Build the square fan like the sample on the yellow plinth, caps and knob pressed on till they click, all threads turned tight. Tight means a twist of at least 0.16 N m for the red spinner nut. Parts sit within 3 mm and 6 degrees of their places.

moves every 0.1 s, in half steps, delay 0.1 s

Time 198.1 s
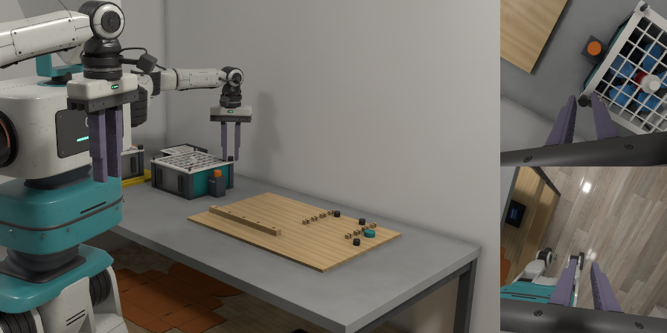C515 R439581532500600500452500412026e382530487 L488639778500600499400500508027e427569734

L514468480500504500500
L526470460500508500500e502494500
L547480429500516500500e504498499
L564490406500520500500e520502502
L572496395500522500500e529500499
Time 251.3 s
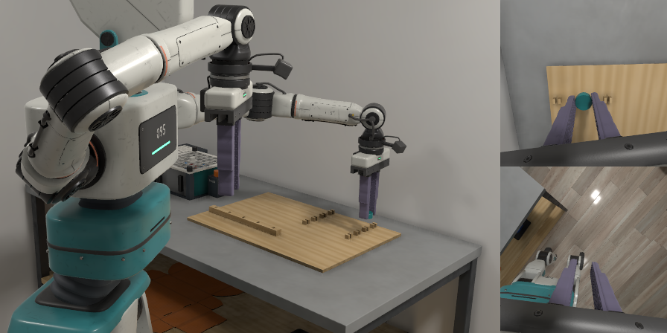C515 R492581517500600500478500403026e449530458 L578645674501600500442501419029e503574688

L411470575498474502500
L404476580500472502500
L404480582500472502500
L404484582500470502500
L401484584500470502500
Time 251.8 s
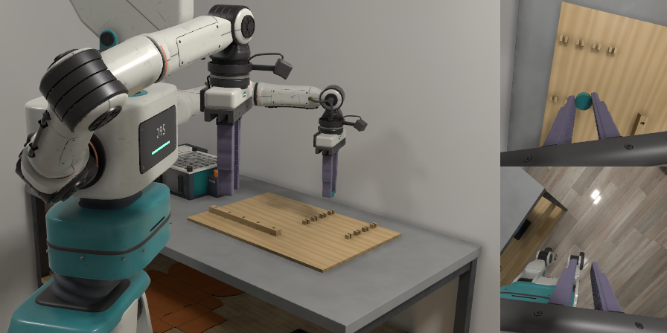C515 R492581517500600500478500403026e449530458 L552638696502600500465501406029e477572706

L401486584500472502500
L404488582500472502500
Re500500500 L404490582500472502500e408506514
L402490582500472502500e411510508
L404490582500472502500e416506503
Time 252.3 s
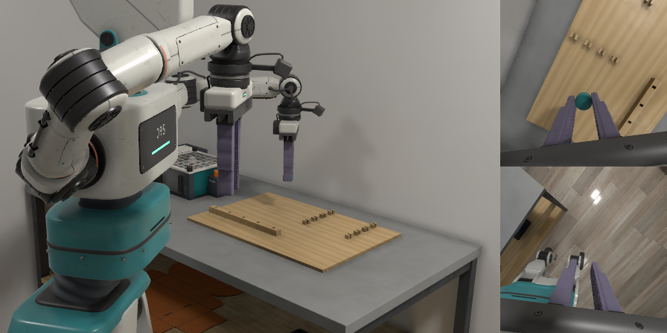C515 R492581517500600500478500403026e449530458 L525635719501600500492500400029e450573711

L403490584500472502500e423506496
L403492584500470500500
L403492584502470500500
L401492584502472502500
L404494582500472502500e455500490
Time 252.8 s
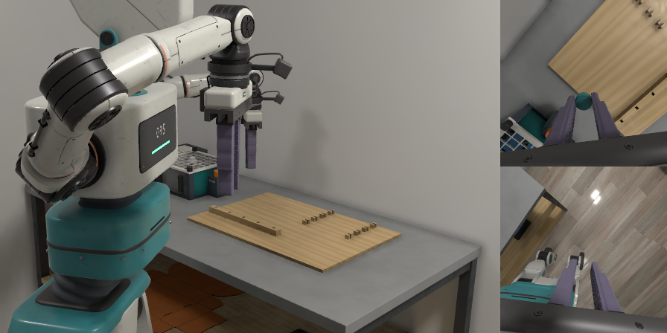C515 R492581517500600500477500403026e449530458 L498632742501600500520500402029e430573710

L404496582500472500500e463506491
L403496584502472500500e467504490
L403496584502472502500
L404498582502472502500
L408502581502472500500
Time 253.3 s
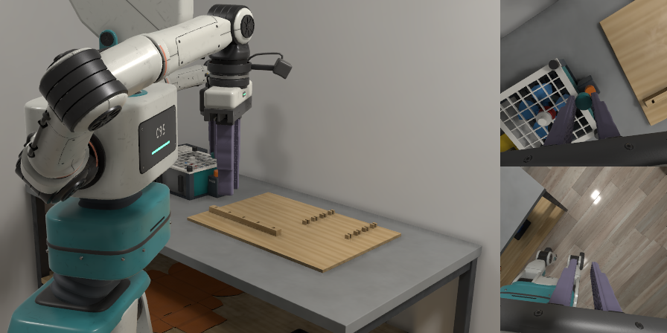C515 R492581517500600500478500403026e449530458 L471631765501600499545499411029e423572708

L415506576502474500500
L437510556502482500500e517500507
L463510534502488502500e513506504
L485506516
hold
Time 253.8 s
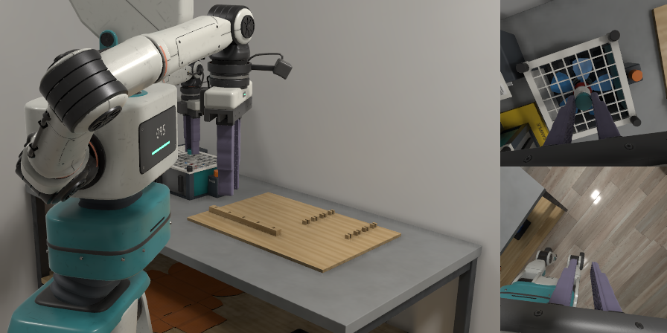C515 R492581517500600500478500403026e449530458 L456633777501600499559499419029e427572709

hold
hold
L502508502
L506516503502502500500
L506518501
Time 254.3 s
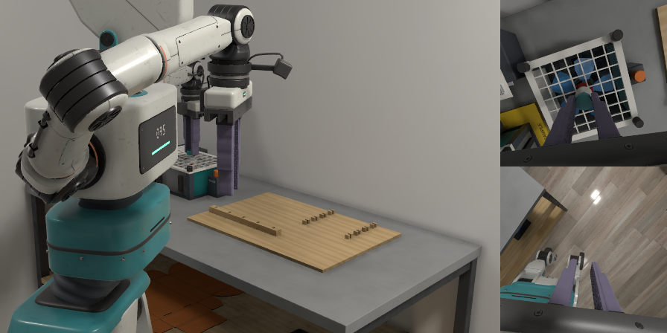C515 R492581517500600500478500403026e449530458 L457635778500600500558500419029e427573709

L502518500
L500516500
L500514500
hold
hold
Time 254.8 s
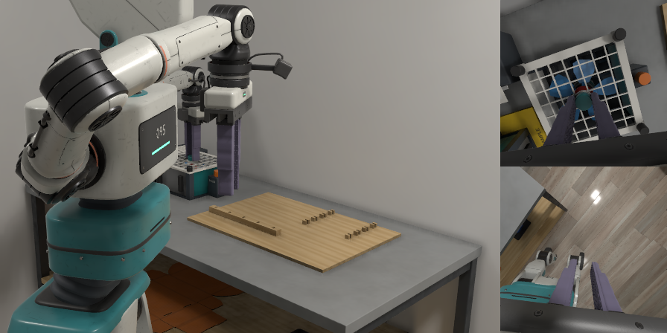C515 R492581517500600500478500403026e449530458 L457639778500600501558501418029e427574709

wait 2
L500508500
L500516500
L500522500
L500526500498500500500
L500526500
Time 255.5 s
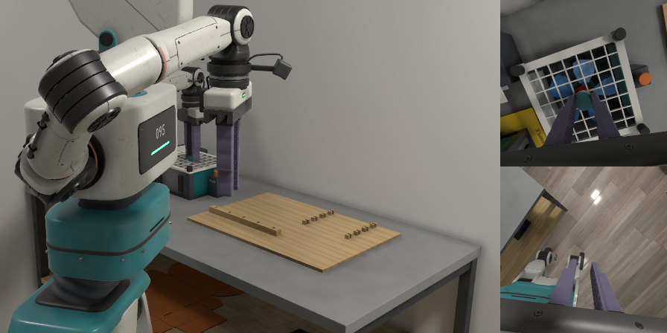C515 R492581516500600500478500403026e449530458 L457639778501600502558501419029e427575709

L500526500
hold
hold
L500510500
L500500500
L502498500
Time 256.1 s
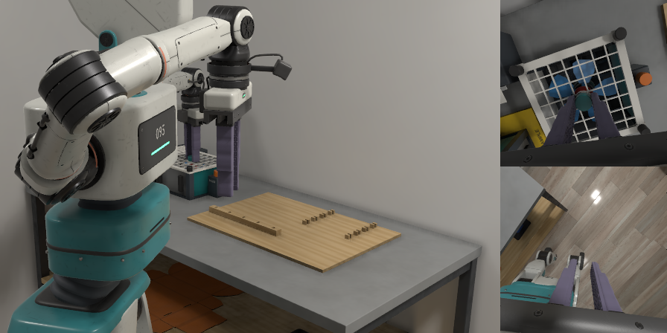C515 R492581517500600500477500403026e449530458 L457640778501600501558501418029e426575708

hold
hold
hold
L500498500500500500510
hold
hold
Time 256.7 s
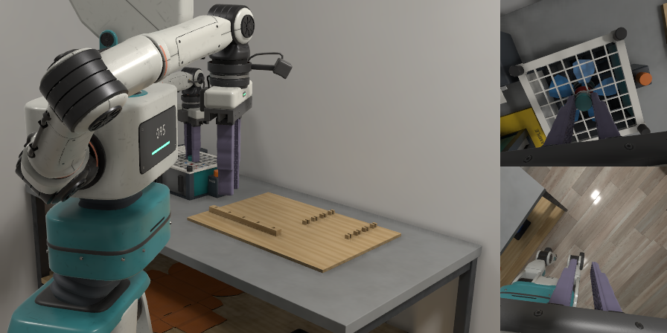C515 R492581517500600500478500403026e449530458 L457640778500600501558501419029e426574708

hold
hold
hold
L500498500
L500486500
L500468498
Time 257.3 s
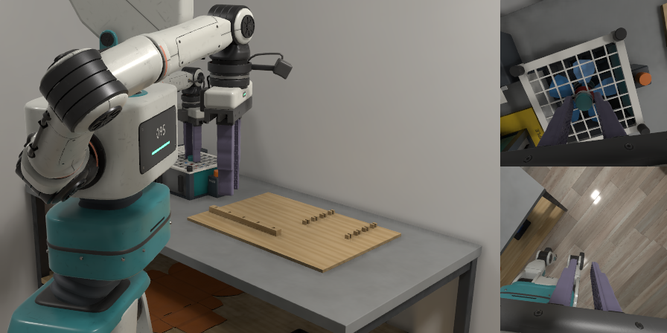C515 R492581517500600500478500403026e449530458 L457639778500600501558500419039e426574709

L502438490
L502416478e483472495
L505420448
L506438422e434472474
L503462427e444474475
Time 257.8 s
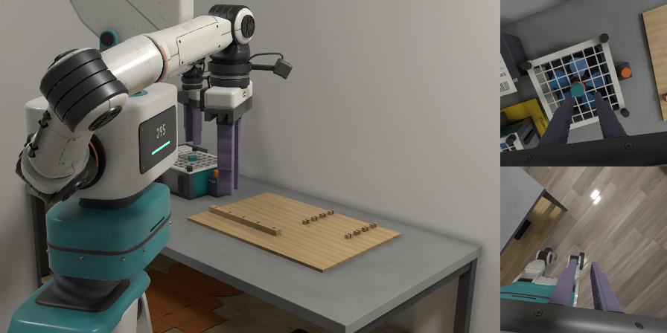C515 R492581517500600500478500403026e449530458 L458621770500600501558501418039e417567705

L503480448
L503494472
hold
hold
hold
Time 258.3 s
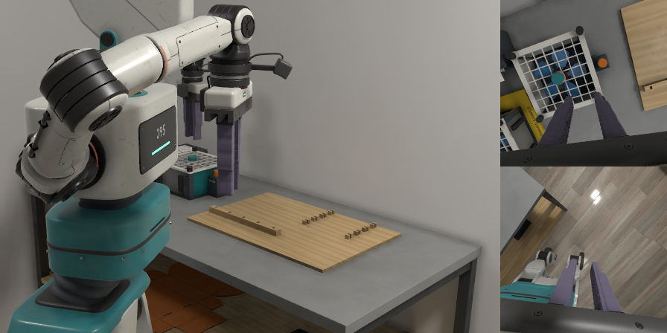C515 R492581517500600500478500403026e449530458 L459617760500600501558501419039e412565703

hold
hold
hold
hold
hold
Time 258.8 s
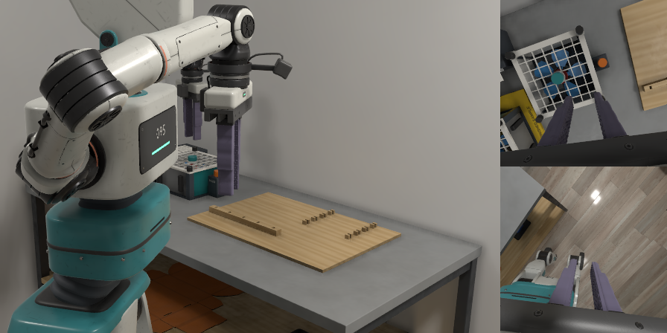C515 R492581517500600500478500403026e449530458 L459617760500600501558500419039e412565703

hold
hold
hold
hold
hold
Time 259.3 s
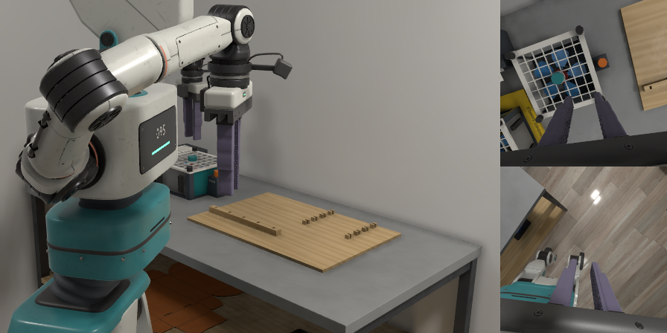C515 R492581517500600500478500403026e449530458 L459617760500600501558500419039e412565703

done
